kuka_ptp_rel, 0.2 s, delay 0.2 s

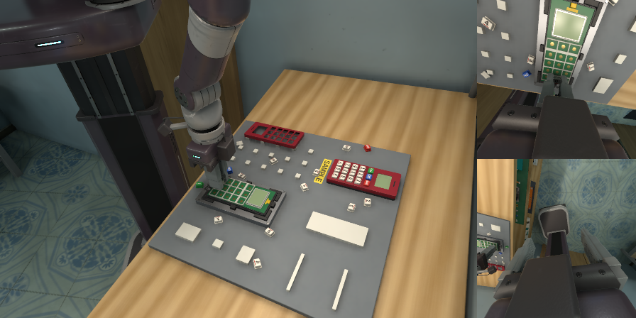R joints -22 17 26 118 0 19 22, 342 -77 287, 0 0 -100, 0 -100 0, 94. L joints 41 72 16 124 0 -33 22, 205 318 58, -1 0 -100, 90 -44 -1, 14. Torso joints 937. Base. Camera 716 427 572, -74 -9 -67, -1 99 -12

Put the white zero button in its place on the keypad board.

R: PTP_REL {A1 0.06, A2 0.04, A3 -0.01, A4 -0.05, A5 0.04, A6 0.02, A7 -0.09}
L: PTP_REL {A1 -0.19, A2 0.35, A3 0.06, A4 -0.34, A5 0.03, A6 -0.06, A7 0.17}
L: GRIP(10.3)
